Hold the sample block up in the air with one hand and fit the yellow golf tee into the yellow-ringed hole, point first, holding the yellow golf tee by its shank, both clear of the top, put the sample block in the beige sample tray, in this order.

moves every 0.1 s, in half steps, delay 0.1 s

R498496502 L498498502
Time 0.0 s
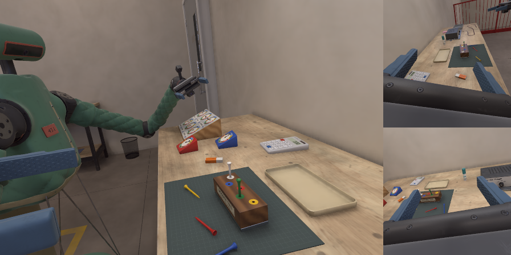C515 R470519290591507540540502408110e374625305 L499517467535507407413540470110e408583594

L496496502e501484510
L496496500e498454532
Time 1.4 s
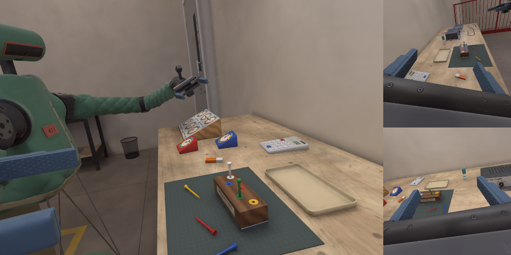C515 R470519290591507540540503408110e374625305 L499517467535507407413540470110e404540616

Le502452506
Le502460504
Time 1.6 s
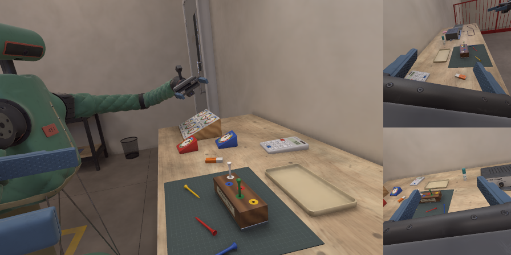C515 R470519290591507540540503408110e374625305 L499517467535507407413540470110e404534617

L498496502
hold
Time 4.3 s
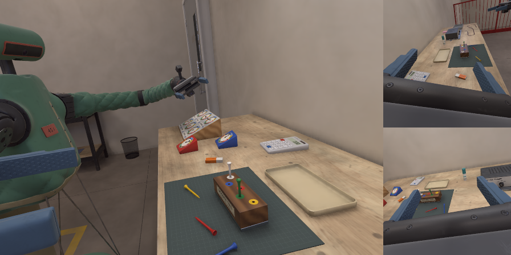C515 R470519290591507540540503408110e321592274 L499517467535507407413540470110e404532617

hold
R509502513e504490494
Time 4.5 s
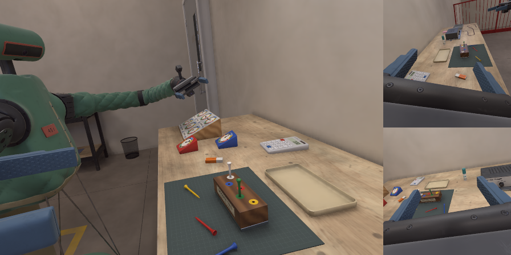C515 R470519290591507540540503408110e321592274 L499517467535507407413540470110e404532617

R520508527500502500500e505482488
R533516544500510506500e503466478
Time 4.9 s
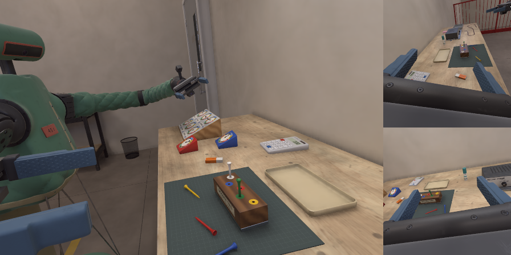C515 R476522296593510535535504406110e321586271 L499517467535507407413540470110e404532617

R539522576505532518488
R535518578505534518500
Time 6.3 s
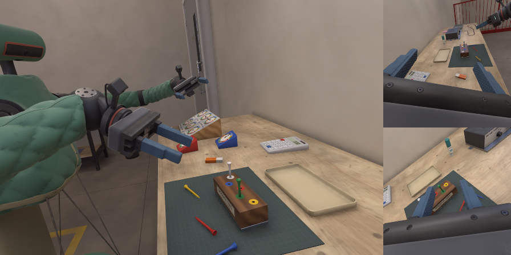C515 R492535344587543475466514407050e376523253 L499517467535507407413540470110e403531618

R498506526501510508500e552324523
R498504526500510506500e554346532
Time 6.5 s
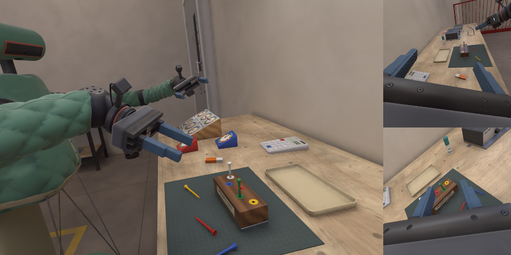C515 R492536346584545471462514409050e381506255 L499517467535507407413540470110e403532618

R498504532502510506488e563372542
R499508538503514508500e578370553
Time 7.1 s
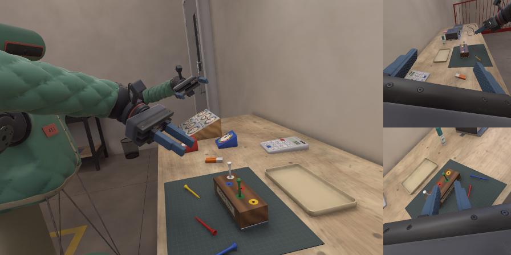C515 R492540359574553459445512417026e405468275 L499517468535507407413540470110e403531618

R489532573505528518500
R483540577505530518500
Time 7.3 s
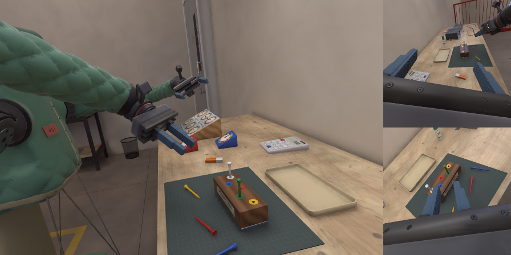C515 R491543366566558453437510423026e417460286 L499517468535507407413540470110e403531618

R479550570505532518500
R474560554505532518500
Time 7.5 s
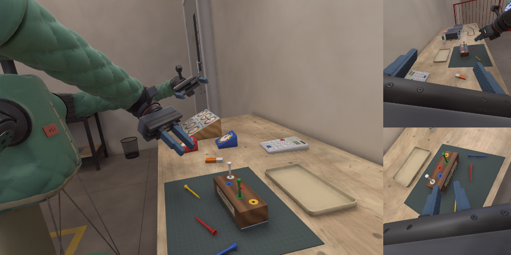C515 R489548374557563447428506431026e428455298 L499517468535507407413540470110e403531618

R472558536503528516500
R477546518503520512500
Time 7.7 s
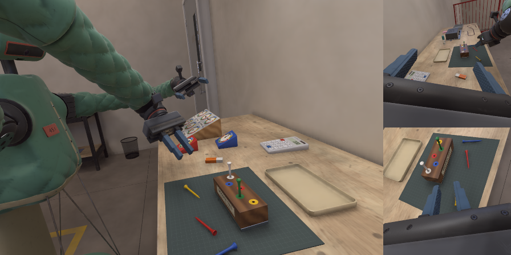C515 R486557380544567441419502442026e436456306 L499517468535507407413540470110e403531618

R484528505502510506500
R490512499502504502500
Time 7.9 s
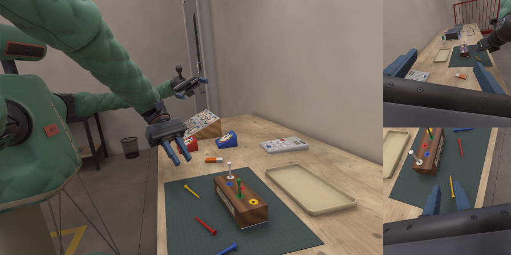C515 R485560381540569439416500445026e439457308 L499517468535507407413540470110e403531618

R496500498
L498498498
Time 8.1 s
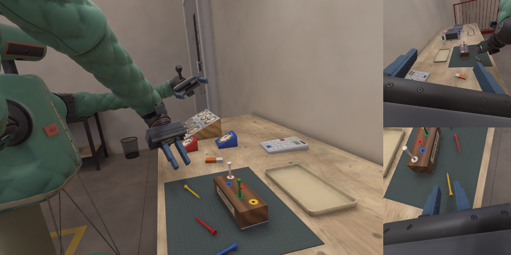C515 R484561381539569439416500446026e439457309 L499517468535507407413540470110e403531618

hold
hold
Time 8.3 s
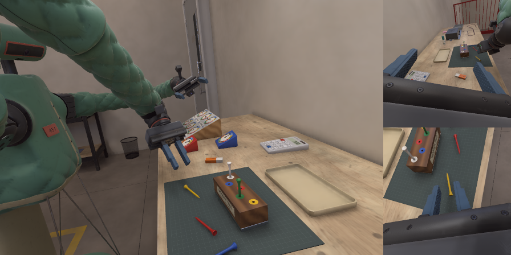C515 R484561381539569439416500446026e439457309 L499517468535507407413540470110e403531618

hold
R498494498
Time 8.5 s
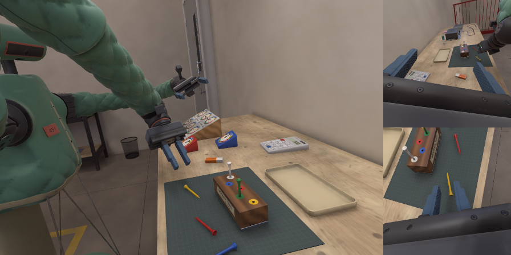C515 R484561381539569439416500446026e439457308 L499517468535507407413540470110e403531618

R496494498
Re508510501
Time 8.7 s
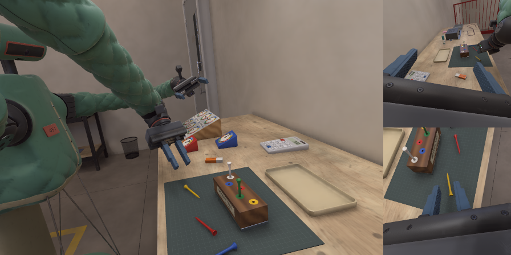C515 R484560381539569439416500446026e439457308 L499517468535507407413540470110e403531618

hold
hold
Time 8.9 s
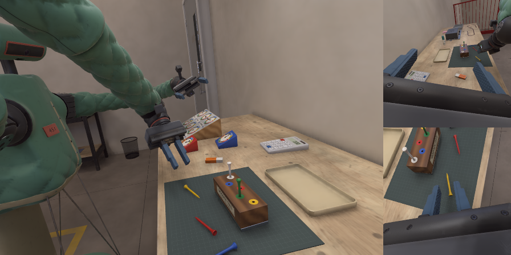C515 R484560381539569439416500446026e439458308 L499517468535507407413540470110e403531618

R502508494
R505522490
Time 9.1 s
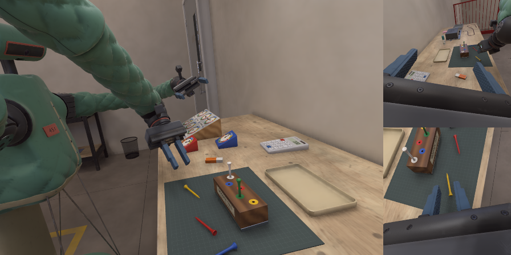C515 R484561380539569439416500446026e439458307 L499517468535507407413540470110e403531618

R511540481
R514550477500498502500
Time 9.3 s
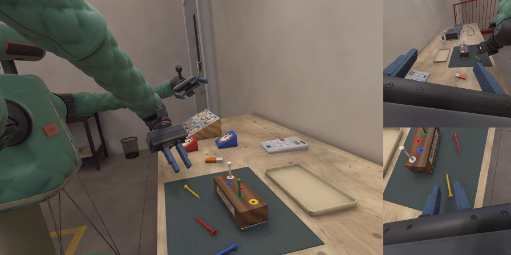C515 R486567378539569439416500446026e440460307 L499517468535507407413540470110e403531618

R511550481
R505542490
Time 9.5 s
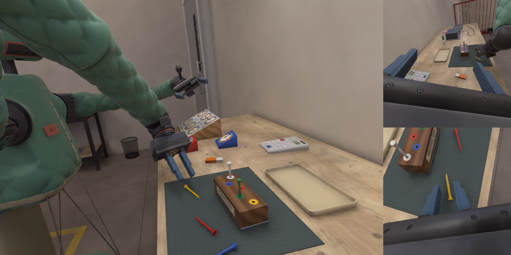C515 R487571376539570440416499445026e441463307 L499517468535507407413540470110e403531618

R500530496
R498518500
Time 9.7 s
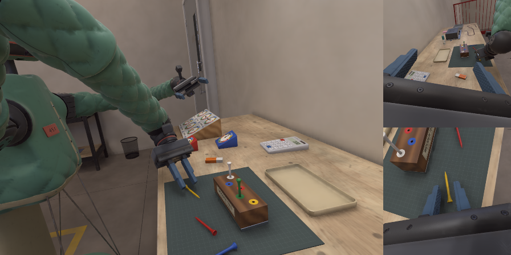C515 R488575376539570440416499445026e443465307 L499517468535507407413540470110e403531618

hold
R498500500
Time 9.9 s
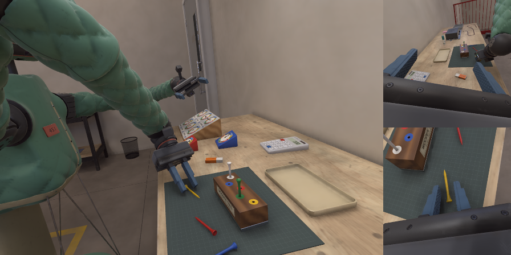C515 R488576376539570440416499445026e444465308 L499517468535507407413540470110e403531618

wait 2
R498496500500500500474
hold
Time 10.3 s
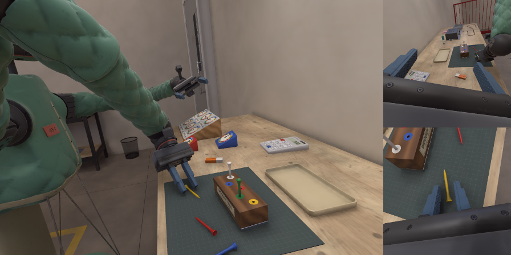C515 R488576376539570440416499445026e443465308 L499517468535507407413540470110e403531618

hold
hold
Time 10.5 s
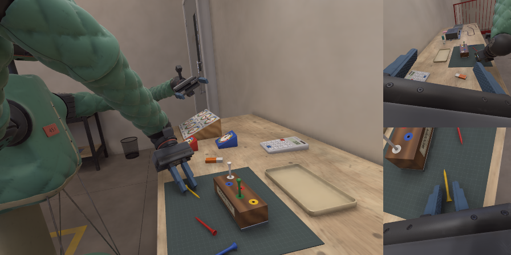C515 R488576376539570440416499445004e443465308 L499517468535507407413540470110e403531618

hold
hold
R500490500 L498498494
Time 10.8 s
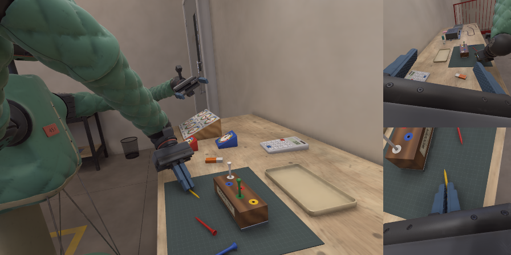C515 R488576376539570440416499445004e443465308 L499517468535507407413540470110e403531618

R502474498e496500494 L501502482502500502500
R506454494504500500500 L503508462504500506500
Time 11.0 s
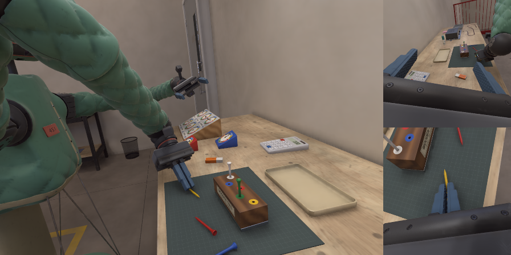C515 R488574376539570440416499445004e442465306 L500518466535508407413540470110e405530617

R513438487512502499500 L506512437507500510500e550440469
R521434483522506501500e446498443 L507514419509498511500e563416454
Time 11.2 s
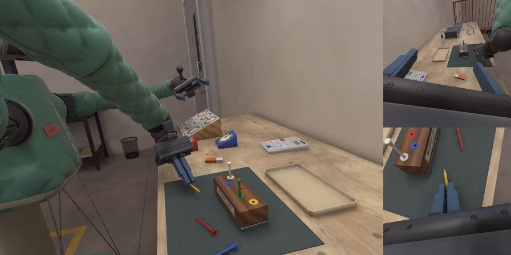C515 R489567375539572442416501446004e437464302 L500519460535511407412537471110e409523614

R525446480530508502500e446512435 L508514411511498511500e568406441
R531452482534506502500e447522433 L510514407511498511497
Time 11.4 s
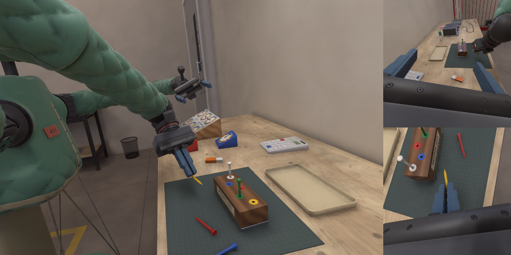C515 R492561373537578449415506448004e430464294 L502521451535515408410535472110e416512609

R531462480536506502500 L510520409513498513500
R535458482538508501500 L510512409513500513494
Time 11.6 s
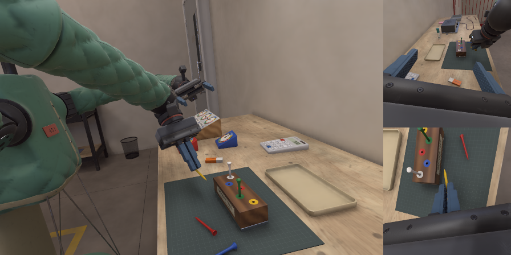C515 R496557371535584459413512451004e424468287 L503523441534521408409531473107e422499601

R533460480538508501500 L508510409511500513500
R537460482538508501500 L508512409511498515496
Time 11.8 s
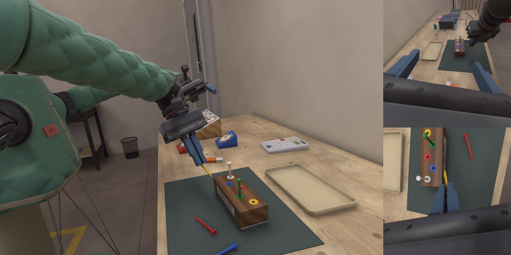C515 R500554369533590470412518456004e418472280 L504525431533526409407528474103e428489592

R537462480538508501500 L508512409511498513500
R537464480536506502500 L508512411511498513497
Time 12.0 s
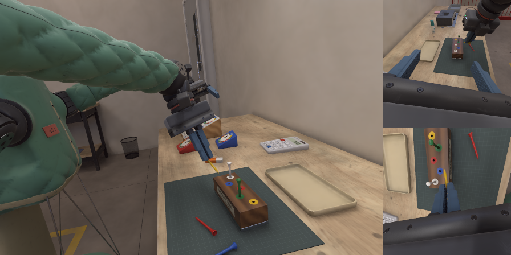C515 R504550366531593482410523462004e413476275 L506526421532531411406524475099e433478580

R537464480536506502500e476542472 L508512413511498513500
R537464482536508502500e482538477 L508512413511498511496
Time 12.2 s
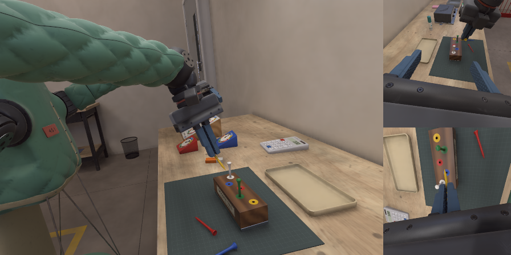C515 R508547364530595494409526467004e409481272 L507528412531536412405520475096e437470569

R537464480536508504500e485534481 L508514411511498513500
R539462479536508502500 L508516411511498513496
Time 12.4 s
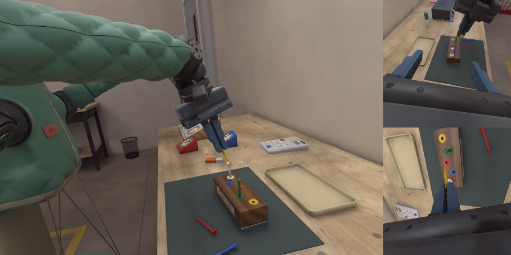C515 R512543361529596506408529474004e406485269 L508530402529541414404516476092e441464557

R539464479536508502500 L508516413511498513500
R539462479538508501500 L508520415511500511497
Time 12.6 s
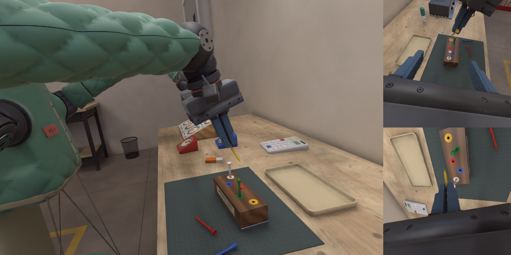C515 R517539359528594518407531481004e404487267 L509532392527546416404512476088e443461546

R537462480538508501500 L506524415511500511500
R539460479538508501500 L507530417509498513500
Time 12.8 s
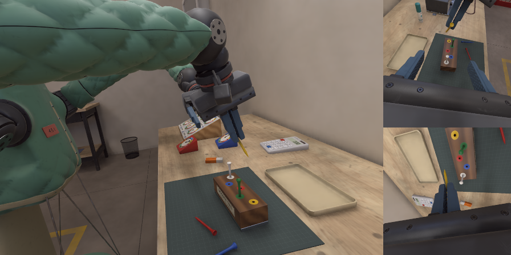C515 R521536356528591530406533488004e403490266 L511535383525551417403509476085e446461536

R537456482536506502500 L507536419509498513500
R537456482536506502500 L507546427511498513500
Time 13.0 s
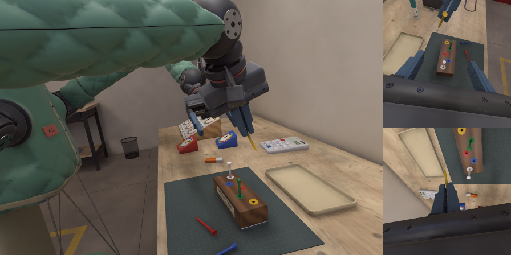C515 R525532354528587542406533495004e402491265 L512539374523555419403505476085e449462526

R535456482536508502500 L506552437511498511500
R529462484530508502500e510516501 L503546458507498508500
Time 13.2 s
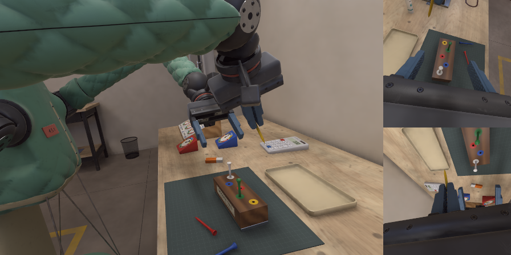C515 R530527351529579554405532503004e402493265 L513547366520560422403501476085e451464517

R519468489522506501500 L500538476
R510480495512502499500 L499522492500500500500
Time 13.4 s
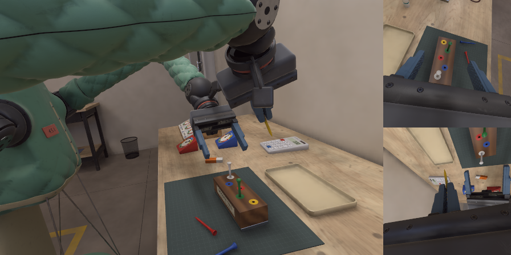C515 R532525350529576558405531507004e402495264 L513550364519560423403500475085e452466513

hold
hold
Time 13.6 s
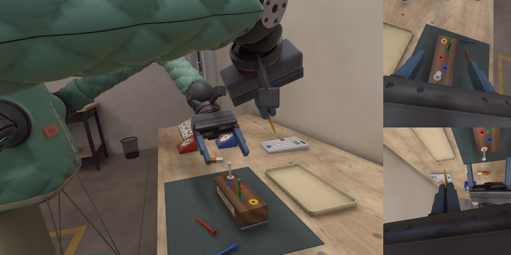C515 R533524350529575560405531507004e402495264 L513551363519560423403500476085e453467513

hold
hold
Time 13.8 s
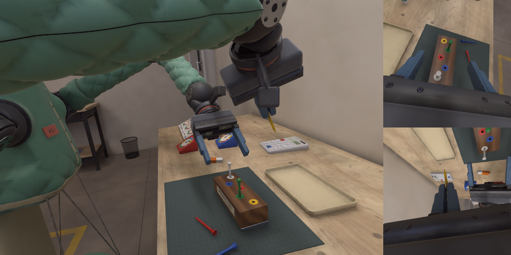C515 R533524350529575560405531507004e402495264 L513551363519560423403500476085e453467512

hold
hold
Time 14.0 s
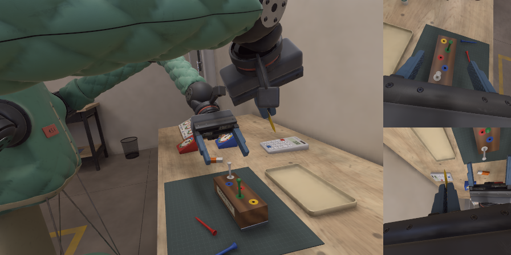C515 R533524350529575560405531507004e402495264 L513551363519560423403500476085e453467512

R496496506 L496494504
R497496508 L496492506
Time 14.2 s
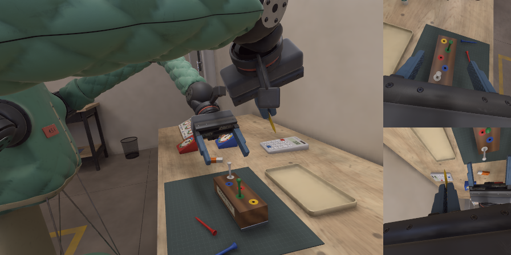C515 R533524350529575560405531507004e402495264 L513551363520560423403500476085e453467512

hold
hold
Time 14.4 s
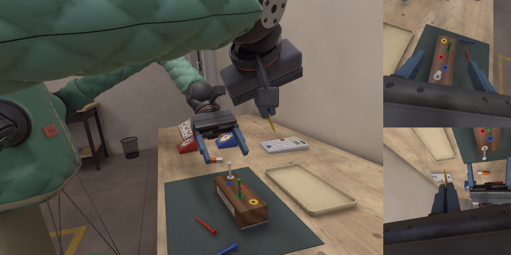C515 R533524351529575559405531507004e402495264 L513551364520560423403500475085e453467513

hold
L498510496
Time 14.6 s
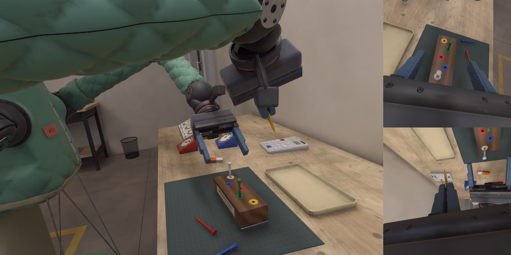C515 R533524351529575559405531507004e402495264 L513551364520560423403500475085e453467513

L499524492
L501542486
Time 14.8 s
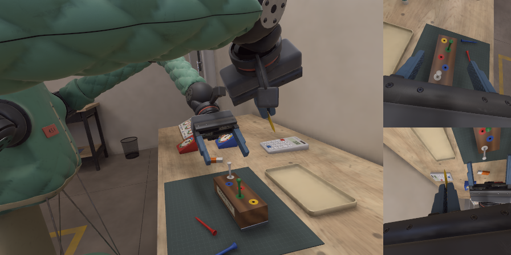C515 R533524350529575559405531507004e402495264 L513554363519560423403500476085e453468512

L503552482
L501560482
